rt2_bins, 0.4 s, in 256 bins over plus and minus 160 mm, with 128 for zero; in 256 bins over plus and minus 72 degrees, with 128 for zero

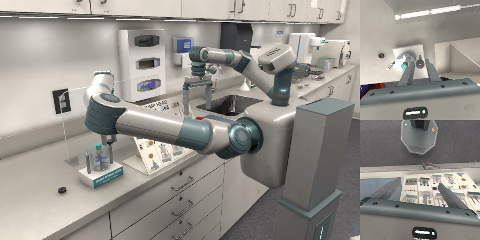R 435 80 235, 0 0 -100, 0 100 0, 128. L 519 501 154, 0 0 -100, 21 -98 -1, 37. Base. Camera -479 891 615, 75 -57 -34, -61 -79 0

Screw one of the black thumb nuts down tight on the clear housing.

0 128 128 128 128 128 128 0 127 127 127 128 128 203 180 128 128 128
